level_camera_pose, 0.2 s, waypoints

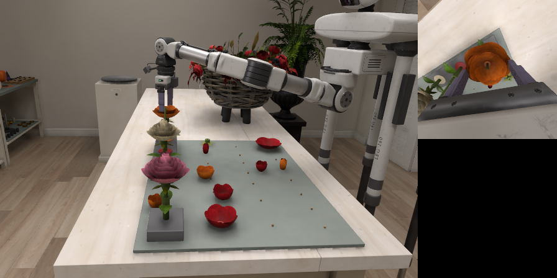R -157 299 1224, 0 100 0, 20 0 98, 89. Base. Camera 1381, 1 33 94, 100 -4 0
R461575556500600500520500598089 B500500500

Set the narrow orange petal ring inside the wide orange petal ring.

R464571555500600500520500598068
